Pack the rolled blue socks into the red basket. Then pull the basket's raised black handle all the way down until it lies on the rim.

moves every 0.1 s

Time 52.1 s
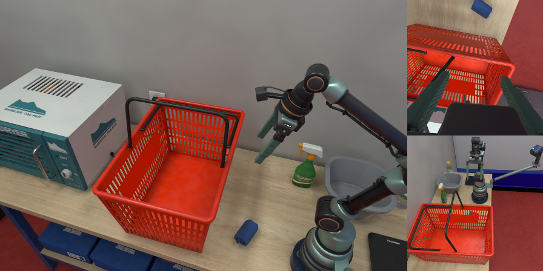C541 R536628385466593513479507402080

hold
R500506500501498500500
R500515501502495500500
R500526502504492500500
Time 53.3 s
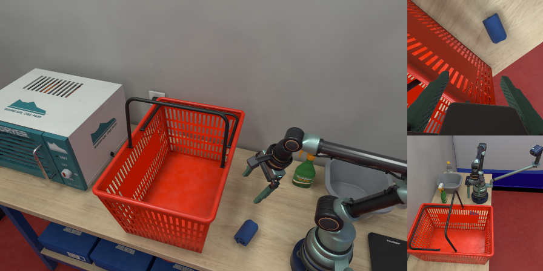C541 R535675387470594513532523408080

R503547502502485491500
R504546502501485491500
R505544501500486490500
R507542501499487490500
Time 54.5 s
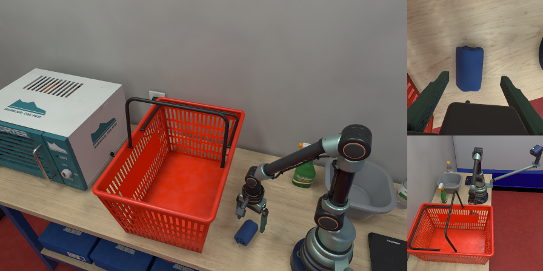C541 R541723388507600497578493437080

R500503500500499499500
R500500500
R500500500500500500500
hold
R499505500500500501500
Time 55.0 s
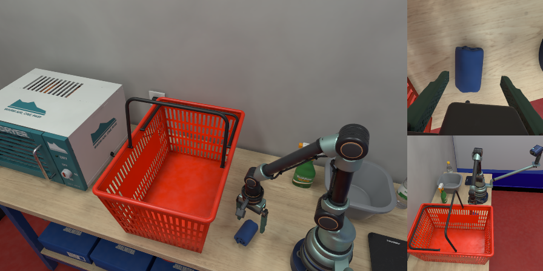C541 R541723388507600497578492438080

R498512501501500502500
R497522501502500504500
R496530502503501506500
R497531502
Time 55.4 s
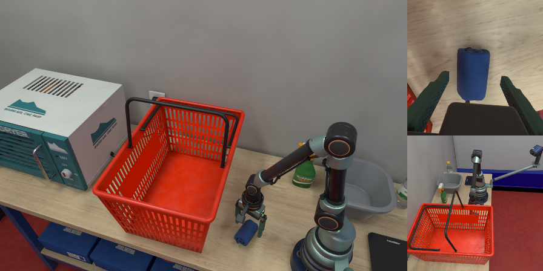C541 R539732388501600499578498437080

R499528501501500502500
R499521500
R500516500
R500510500
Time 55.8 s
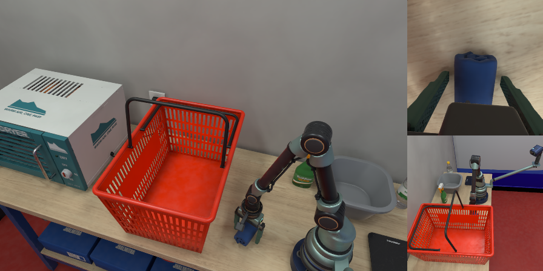C541 R539742388500600500578500437080

hold
hold
R500499500500500500464
hold
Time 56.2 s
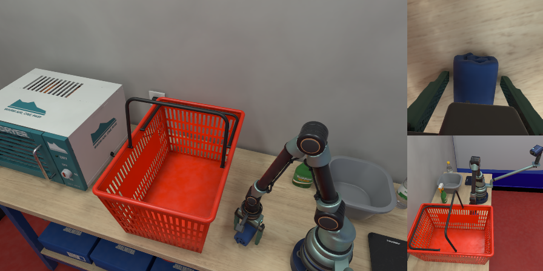C541 R539743388500600500578500437080

R500500500
hold
hold
hold
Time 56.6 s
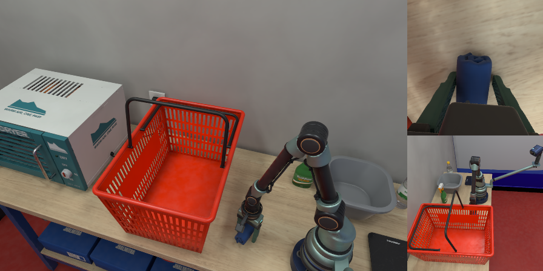C541 R539743388500600500578500437051

hold
hold
hold
R500498500
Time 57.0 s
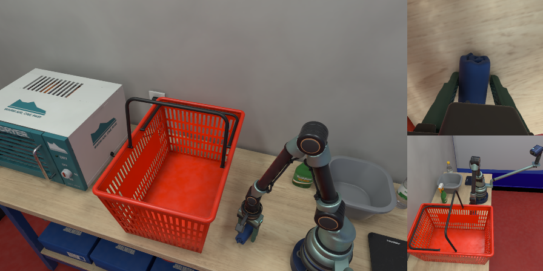C541 R539743388500600500578500437046

R499490501500500500497
R497480501
R496467502501501501500
R495458503501501503500
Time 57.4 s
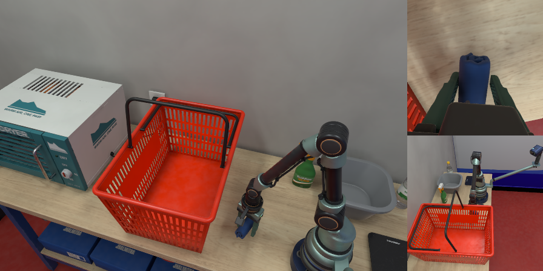C541 R538732389498600501577502437046

R495452504502501504497
R495449504503501505497
R496448503504501507497
R497448502504501509497
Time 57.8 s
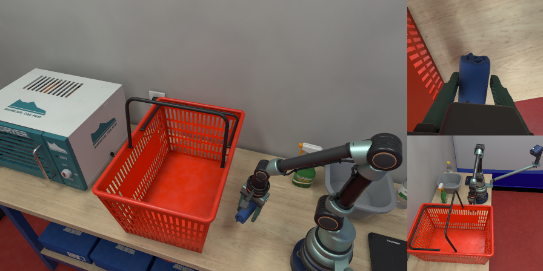C541 R536710390488599506576513436046

R497449501505501511497
R497448500506501513497
R497448499507501514497
R495448499507501515497
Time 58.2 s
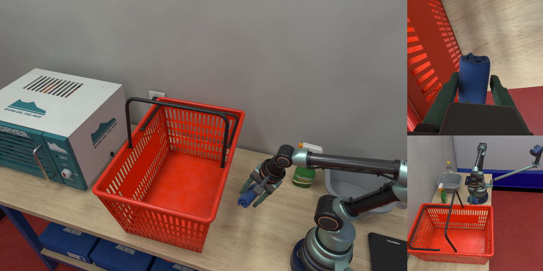C541 R535687390468594515570534437046

R489449501507500516497
R482451502506500515497
R471456503504499512497
R463463505503498509497
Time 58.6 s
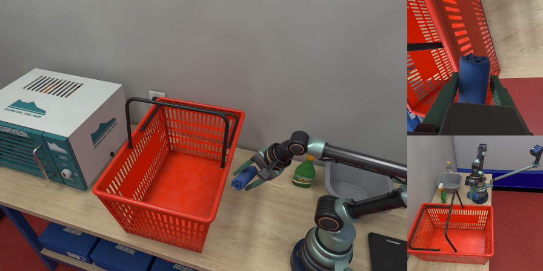C541 R525666391450584522562552441046

R459471507502498507497
R459479508501499505497
R467488506500499503497
R476495505500499502497
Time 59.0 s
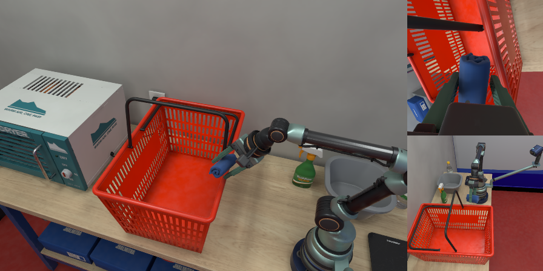C541 R510659394445581522560556443046

R488499502500500501497
R496499500500500501497
R500500500500500501497
R500500500500500500497
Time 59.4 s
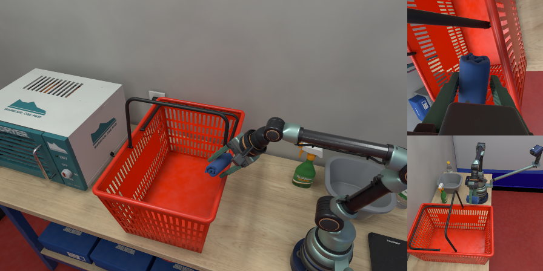C541 R508658395444580522559557443046

R500500500500500500497
R498500500500500500497
R491502502500499500497
R481505505500499500497
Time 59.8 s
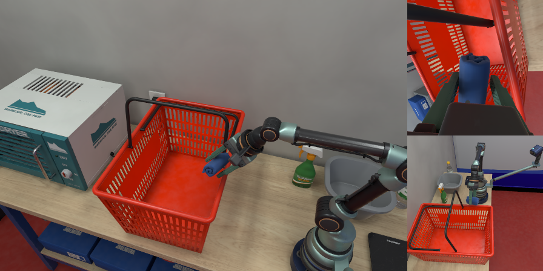C541 R505659395445580521560556443046

R471513509500499499497
R464523512500499498497
R464532512499499497500
R466538512499499496500
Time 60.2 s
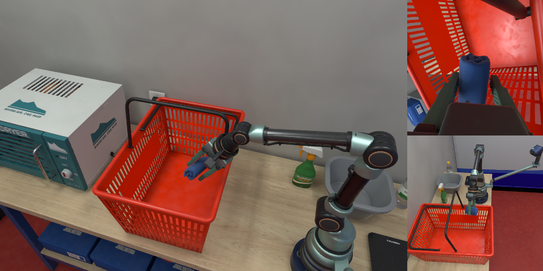C541 R490670401448583520563553443046

R470542512499499495500
R474544511498499493500
R479547509498499493500
R483549508498500493500
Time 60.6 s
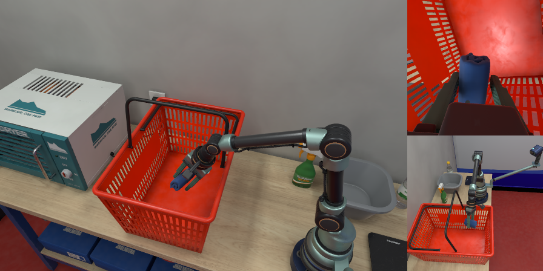C541 R479690405457589516569544443046

R488552506498500493500
R493554505498500493500
R497554504498500493500
R500553502497500493497
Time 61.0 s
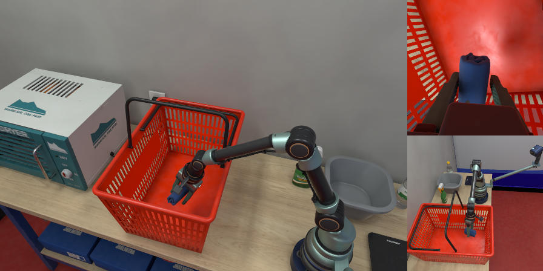C541 R476714407467594513574534442046

R501551501497501493500
R501548501497501492497
R501542501497500493497
R502535500498500494497
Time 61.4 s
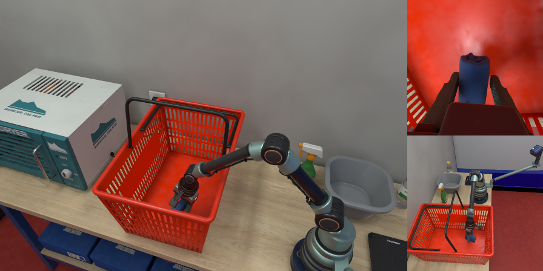C541 R476734407478597509577523440046

R501524500498500496497
R501517500499500497497
R501509500499500498497
R500503500500500500497
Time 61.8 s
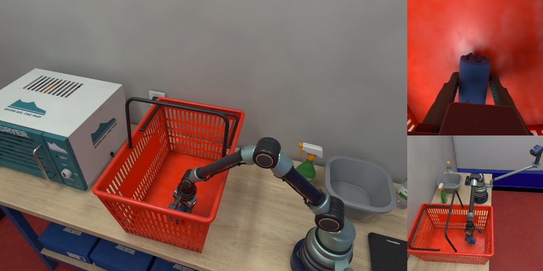C541 R477740408482598507577518439046

R500500500500500501497
R500499500500500500497
R500499500500500500497
R500500500500500500534
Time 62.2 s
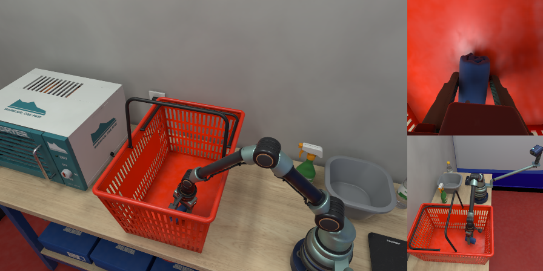C541 R477740408482598507577519439046

hold
hold
hold
hold
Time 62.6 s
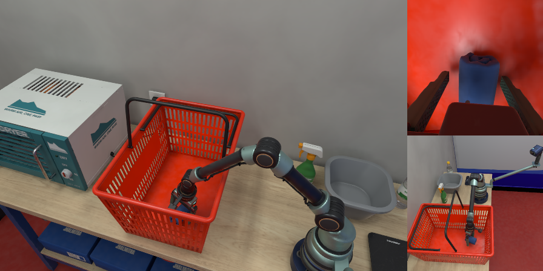C541 R477740408482598507577519439080

hold
hold
hold
R500490500502496502500
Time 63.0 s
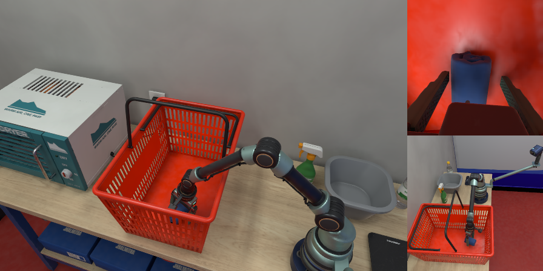C541 R477740407481598507578519440080

R500478500504491505500
R500464500507485508500
R500455500510481510492
R500449500511480510500
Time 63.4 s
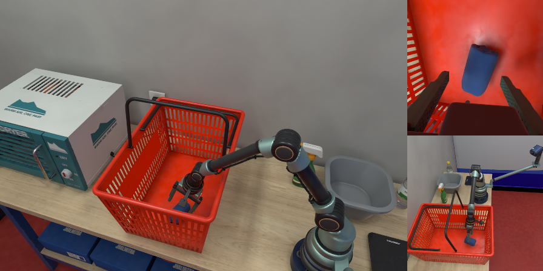C541 R477723407466593513586536463072

R500446500512480508480
R501446500512479506500
R501447499513479505490
R503446498514479504500
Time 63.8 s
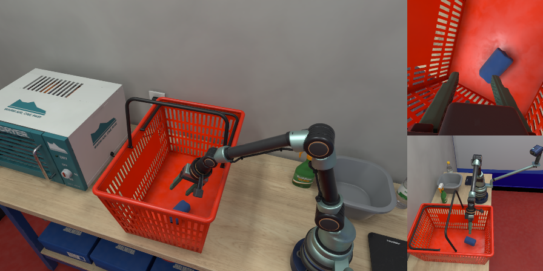C541 R478699407453586519588548500050

R504447497514479503500
R505447497515479502500
R507447496516479502500
R509448496516480502500
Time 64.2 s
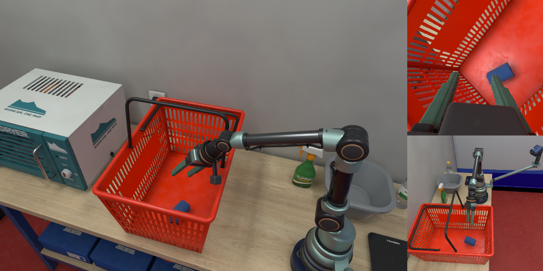C541 R481675405443579522580546538050

R510448496517480501500
R511449496518480500500
R512448496518480499500
R513448498518481498500
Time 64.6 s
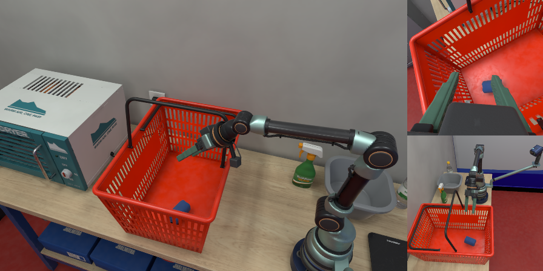C541 R486652403437573525563531571050

R514449500518482498500
R515450501519483498500
R517450504521483497500
R520455512522484496500
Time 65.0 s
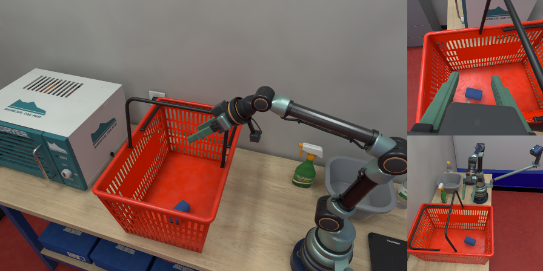C541 R494630404432568529542504590050

R523460521524485495500
R523473528522489494500
R521485531519493494500
R517491527515496496500
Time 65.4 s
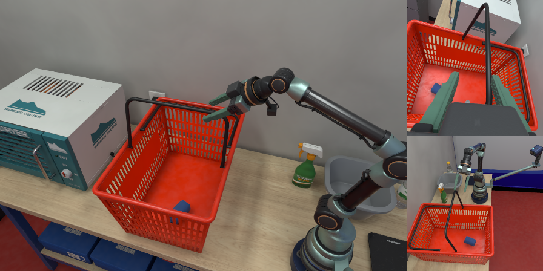C541 R503619415433563539528472592050

R513495520510498497500
R507499511
hold
hold
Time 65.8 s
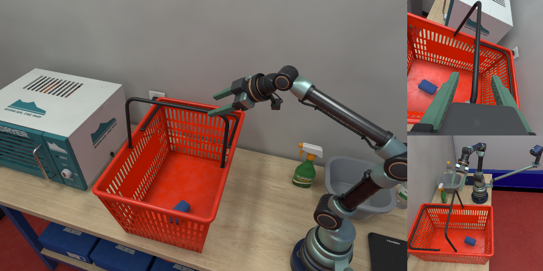C541 R505619419434562542526466590050

R501500501500500500500
R500501501
R494505504
R488509507500500500495
R482513510
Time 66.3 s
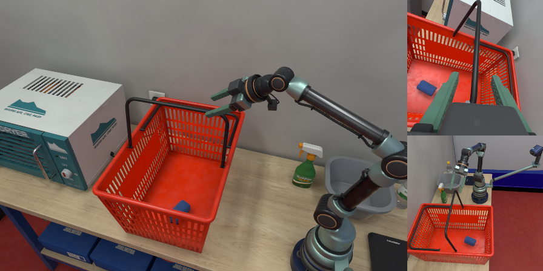C541 R503621421434562543526466590050

R478517513500500500489
R479516512
R482514510500500500495
R486511508
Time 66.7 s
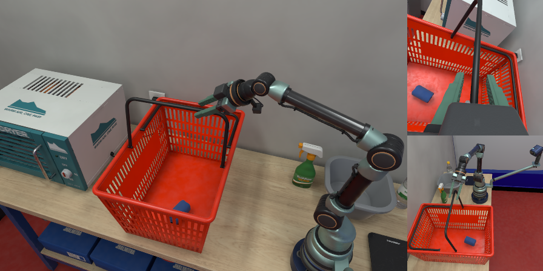C541 R494628426434562542526466590034

R490507506
R495503503
hold
R500500500
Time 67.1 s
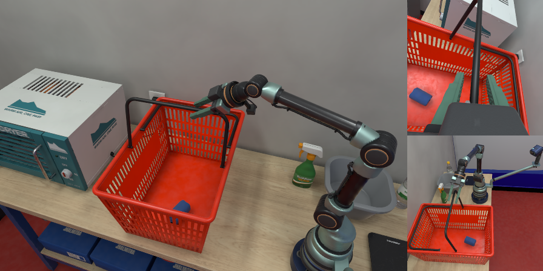C541 R491629428434562542526466590034

R500500500500500500477
hold
hold
hold
R500500500500500501497
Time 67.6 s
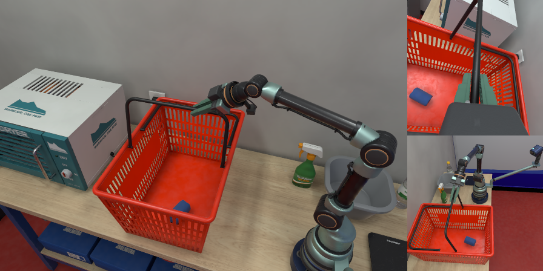C541 R491629428434562542526466590012

hold
R500500500500500500500
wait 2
R497499491498500501500
R494498480495500503500
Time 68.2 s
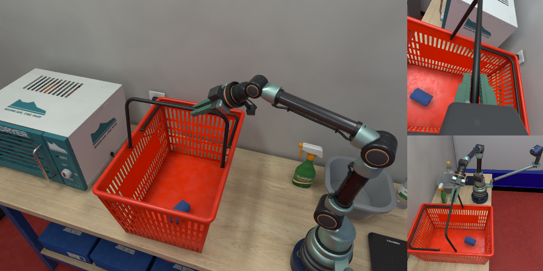C541 R491629426433562541526467591012

R491499469493500504508
R489501461490500505500
R488504458489500506500
R488508458489500506500
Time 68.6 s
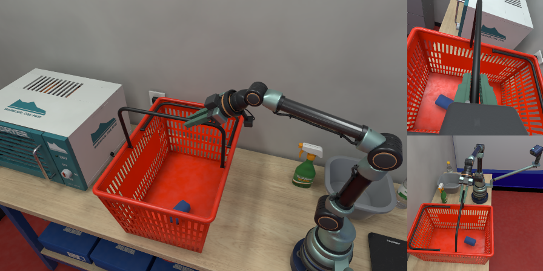C541 R487630411429562533527481594012

R488512458489500505500
R488516459488500504500
R489519461488500504500
R490522465489500503500
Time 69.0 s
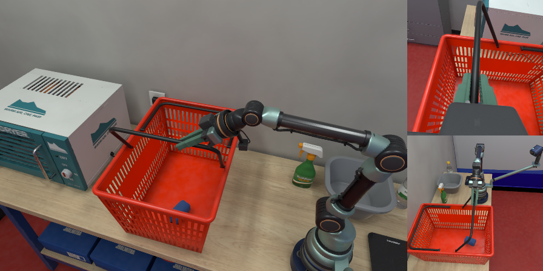C541 R482637394425562522527499596012

R491526468490500503500
R491529469491500502500
R493531473492500501500
R494532477493500501500
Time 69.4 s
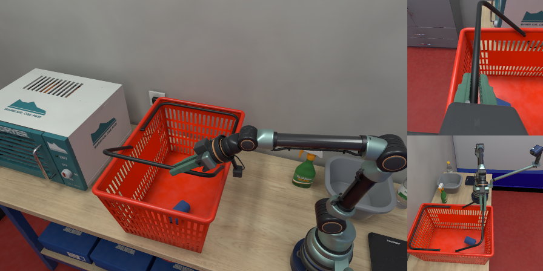C541 R478649381423562513527513595012

R495533480494500501500
R497532484495500500500
R498528489496500500500
R499524492
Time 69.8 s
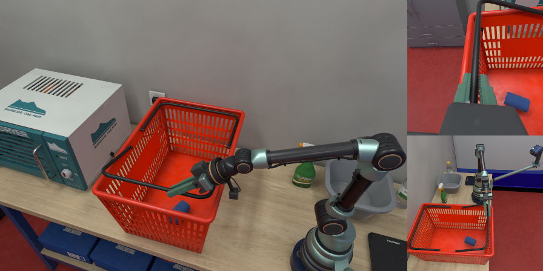C541 R476663374422562509527520594012

R499518495498500500500
R500513497
R500506499
R501502500
